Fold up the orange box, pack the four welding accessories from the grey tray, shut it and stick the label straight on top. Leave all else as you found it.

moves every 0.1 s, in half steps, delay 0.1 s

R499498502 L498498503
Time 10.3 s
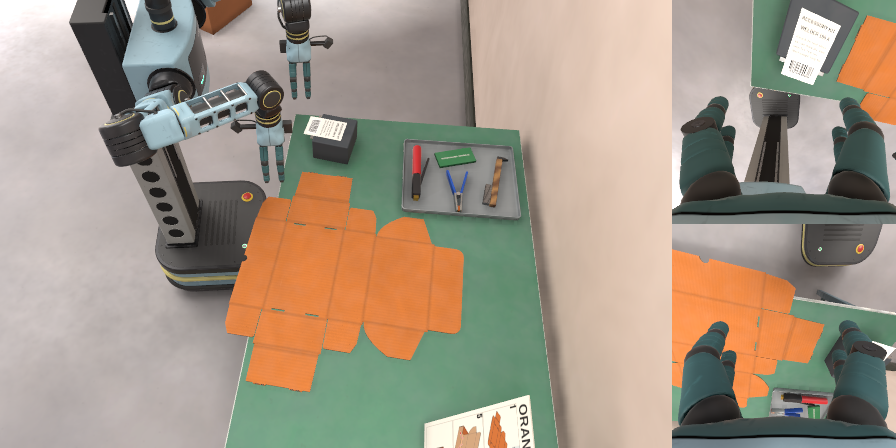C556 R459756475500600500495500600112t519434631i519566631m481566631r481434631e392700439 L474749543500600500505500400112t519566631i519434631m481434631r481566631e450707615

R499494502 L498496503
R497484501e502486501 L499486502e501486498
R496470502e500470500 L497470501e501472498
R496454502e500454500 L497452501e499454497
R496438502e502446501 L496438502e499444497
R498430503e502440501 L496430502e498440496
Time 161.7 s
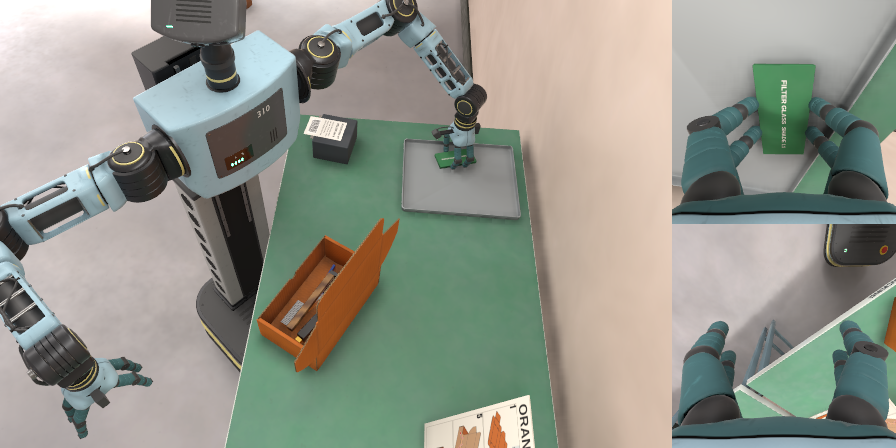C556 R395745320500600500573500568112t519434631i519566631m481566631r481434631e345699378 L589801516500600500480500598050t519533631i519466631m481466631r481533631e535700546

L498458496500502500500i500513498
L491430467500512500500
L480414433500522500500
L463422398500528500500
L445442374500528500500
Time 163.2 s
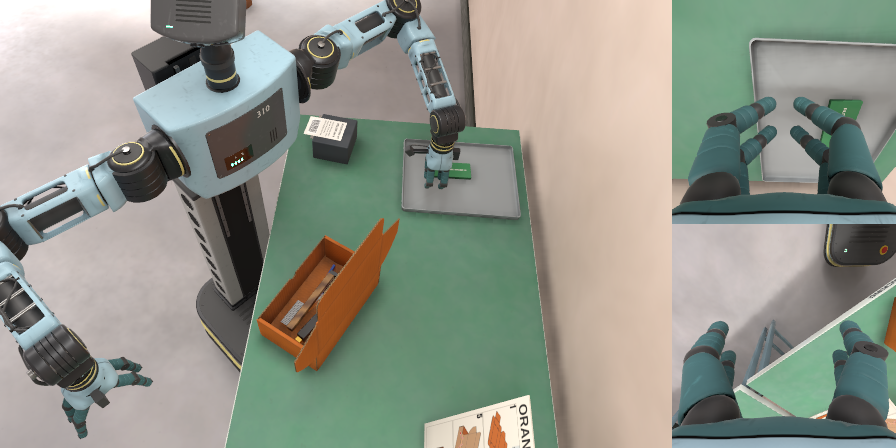C556 R395745320500600500573500568112t519434631i519566631m481566631r481434631e345699378 L565783478500600500508500600015t519516631i519485631m481485631r481514631e538699544

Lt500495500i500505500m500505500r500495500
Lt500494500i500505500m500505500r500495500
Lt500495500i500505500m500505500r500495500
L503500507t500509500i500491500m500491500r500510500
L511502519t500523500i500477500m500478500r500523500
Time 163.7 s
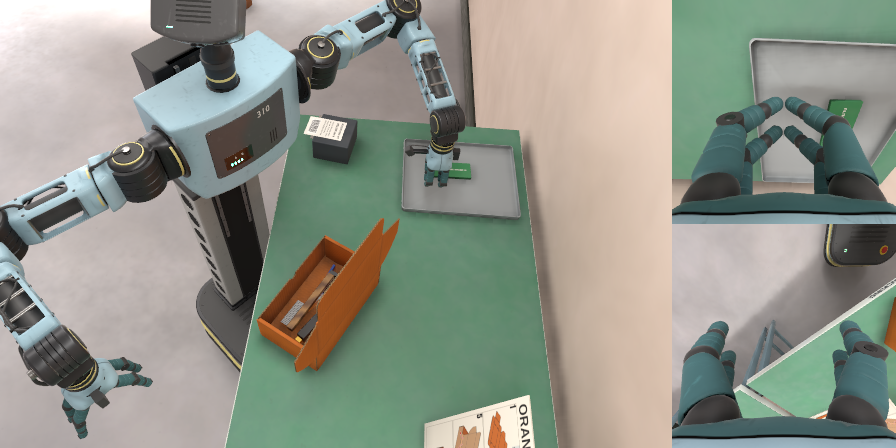C556 R395745320500600500573500568112t519434631i519566631m481566631r481434631e345699378 L565783478500600500508500600000t519508631i519492631m481491631r481508631e538699544

L521506533t500530500i500466500m500467500r500534500
L529508543t500525499
L531510547t500515499m500483499r500517499
L533510548
L531510550
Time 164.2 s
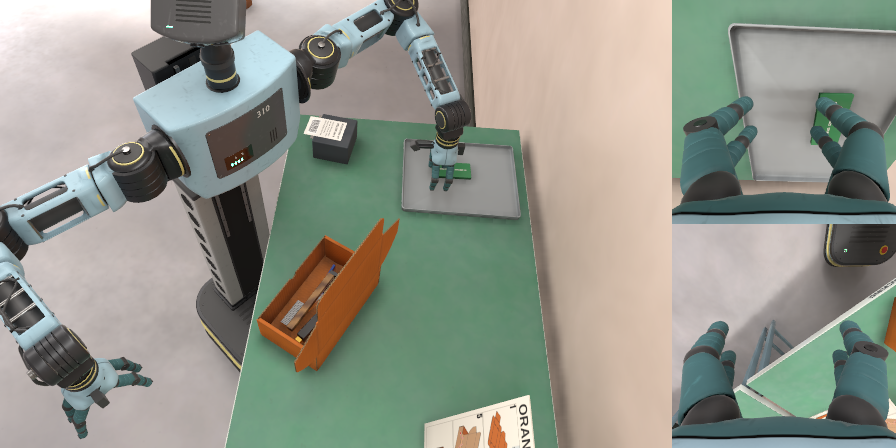C556 R395745320500600500573500568112t519434631i519566631m481566631r481434631e345699378 L570784485500600499508501600067t519542631i519459632m481459631r481541631e536699546

L531510547
L530508549
L533508548500502500500
L533508548
L533510548
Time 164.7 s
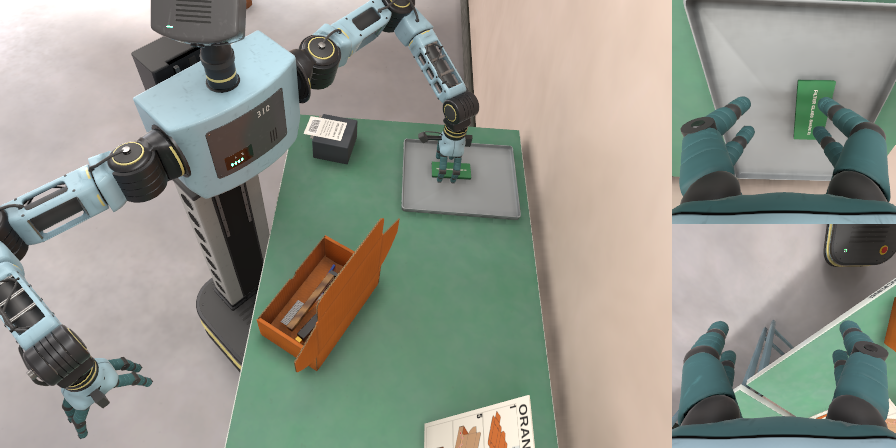C556 R395745320500600500573500568112t519434631i519566631m481566631r481434631e345699378 L577786494500600499508501600069t519543631i519457631m481457631r481543631e534698548

L531510550
L530510549
L528508545501500498500
L519504532
hold
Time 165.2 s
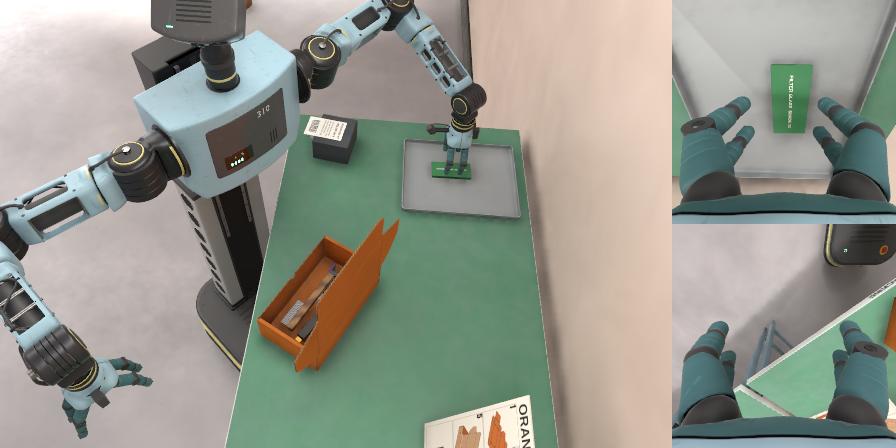C556 R395745320500600500573500568112t519434631i519566631m481566631r481434631e345699378 L583788503500600499508501600069t519543631i519457631m481457631r481543631e533697548

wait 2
L500500500
hold
L500506500
L499524502
L498542503
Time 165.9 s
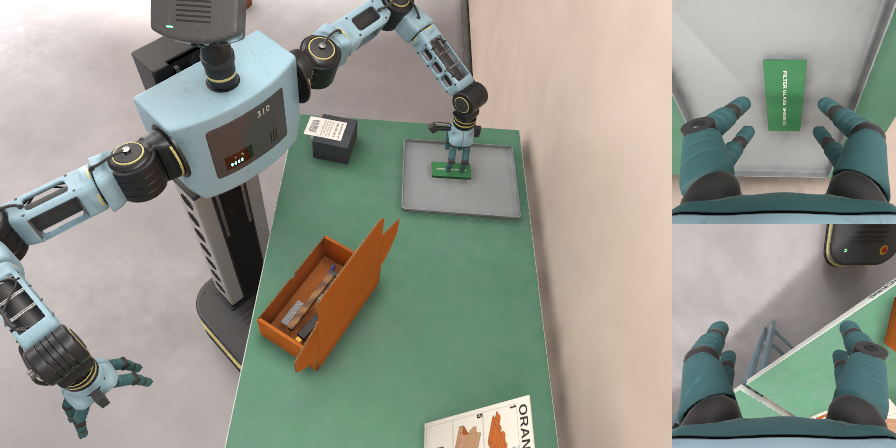C556 R395745320500600500573500568112t519434631i519566631m481566631r481434631e345699378 L584789504500600500508500600069t519543631i519457631m481457631r481543631e533697548

L498556503
L499560502
L499552502
L497540501t500499500i500501500m500501500r500499500
L497524501t500495500i500506500m500507500r500493500
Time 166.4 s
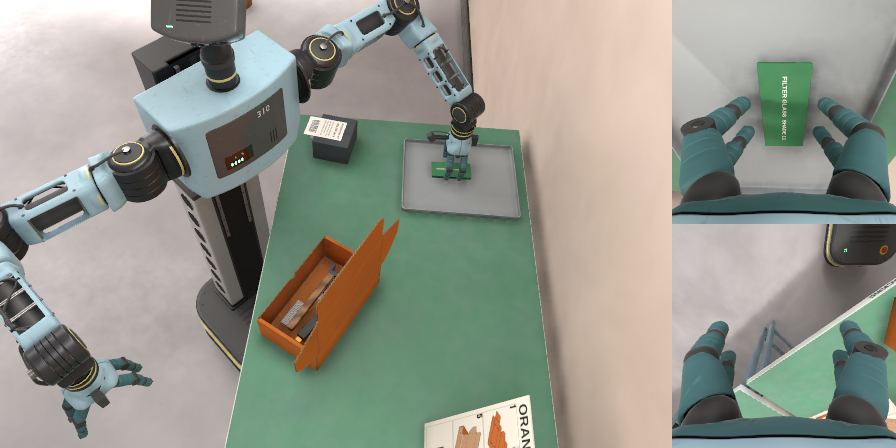C556 R395745320500600500573500568112t519434631i519566631m481566631r481434631e345699378 L584798504500600500508500600069t519543631i519457631m481457631r481543631e537699545

L499512502t500499500i500500499m500501500r500499500
Lt500495500i500506500m500507500r500493500
Lt500499500i500502500m500501500r500499500
hold
L499504502t500495500i500505500m500505500r500495500
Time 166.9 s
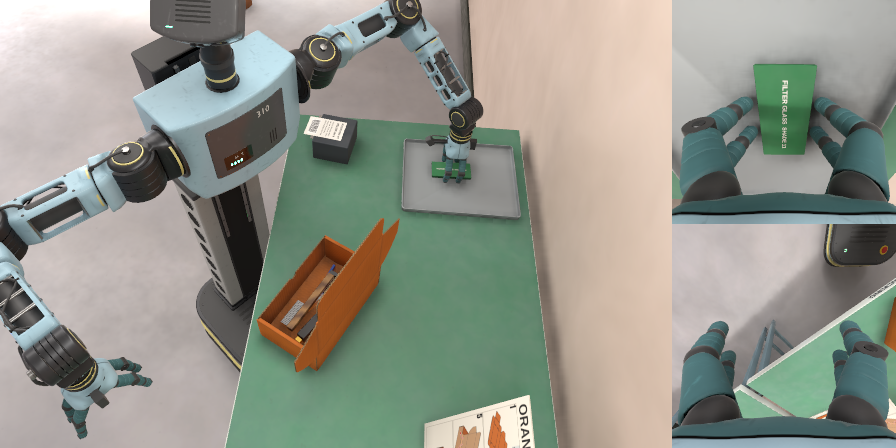C556 R394745320500600500573500568112t519434631i519566631m481566631r481434631e345699378 L584801504500600500508500600062t519539631i519460631m481462631r481539631e538700544

hold
Lt500495500
Lt500495500i500505500m500505500r500495500
Lt500495500i500505500m500505500r500495500
Lt500499500i500505500m500501500
Lt500499500i500502500m500502500r500498500
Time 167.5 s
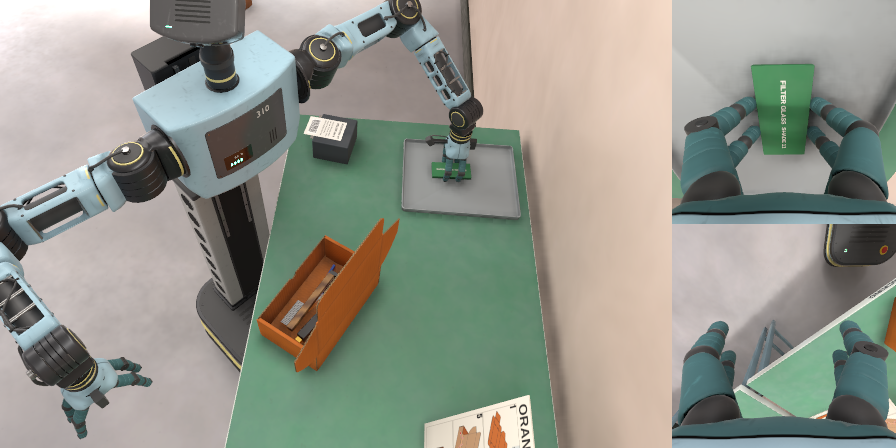C556 R394746320500600500573500568112t519434631i519566631m481566631r481434631e345699378 L584801504500600500508500600053t519533631i519465631m481465631r481534631e538700544

Lt500495499i500508499m500508499r500493499
Lt500491499i500514498m500514498r500487498
Lt500489498i500517497m500517497r500484497
hold
Li500515498
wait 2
L499484502
L498462496502502501500
L490432469500508500500
L475414433500516500500
L453420398500520500500
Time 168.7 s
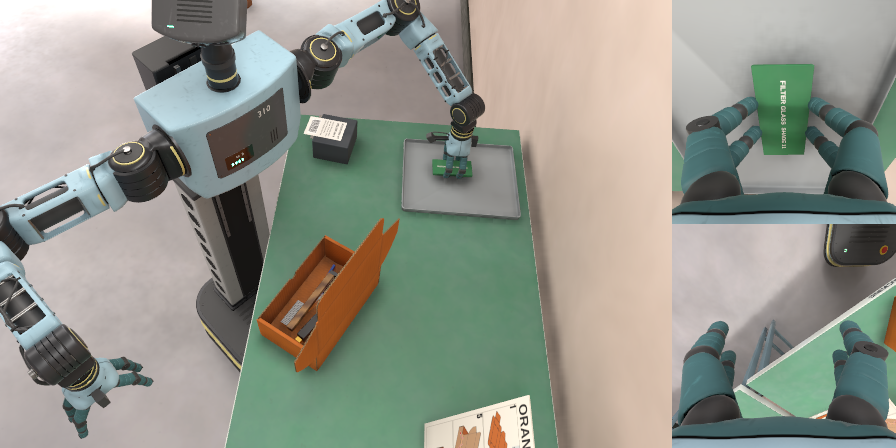C556 R395745321500600500573500568112t519434631i519566631m481566631r481434631e345699378 L583795502500600500510500599050t519532630i519466631m481466631r481533631e536699545

L433436378500522500500
L414454370500520500500
L400466373499518502500
L386472380499516502500
L376474388499516502500
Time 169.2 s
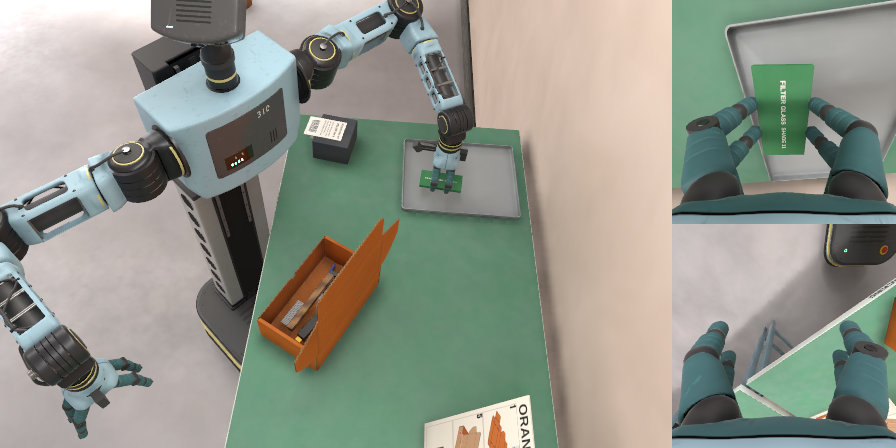C556 R395745320500600500573500568112t519434631i519566631m481566631r481434631e345699378 L569784478500600500524500597050t519532630i519466631m481466631r481533631e539699543

L368472395499514502500
L365472400499514502500e545520441
L363470403499514502500e548520424
L364468404499514502500e552518408
L366464405499514502500e553518389
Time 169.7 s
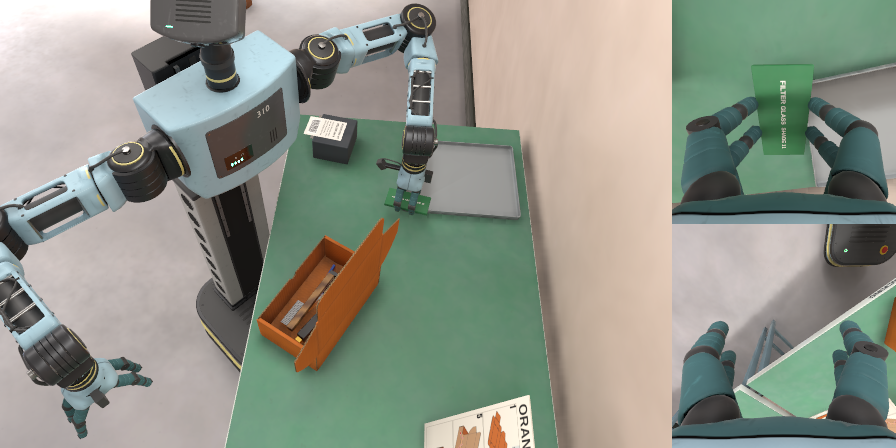C556 R394745320500600500573500568112t519434631i519566631m481566631r481434631e345699378 L543779458500600500533500594050t519532630i519466631m481466631r481533631e546703533

L367464404499512502500e550520368
L369462400499512502500e544518349
L373460395499512502500e532516331
L379460390499514502500e515512320
L383460383499514502500e497510315
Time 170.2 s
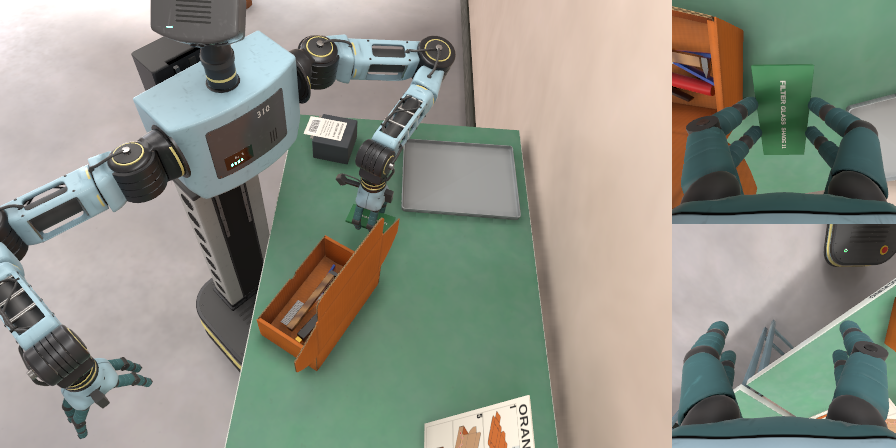C556 R394745320500600500573500568112t519434631i519566631m481566631r481434631e345699378 L518772438500600500541499591050t519532630i519466631m481466631r481533631e556707507

L391464376499514502500e478506317
L398468369499514502500e461504325
L411478361499514502500e444502335
L420490357499516502500e429502347
L434524364499516502500e428514374
